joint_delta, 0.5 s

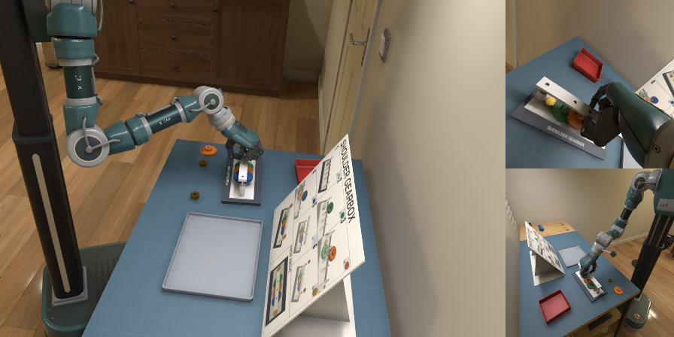R joints -6 18 -4 113 -2 -72 32, 463 -244 71, 2 -1 -100, 93 -36 2, 9, tips 18 30 106, 19 63 108, 7 45 63, -10 42 56, -22 41 51. Torso joints 826. Base. Camera 85 -1275 801, 30 77 -57, 94 -32 7

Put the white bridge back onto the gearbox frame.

R495497498487493518503491t501511494i502488494m500500500r500500500l500500500 B500500500
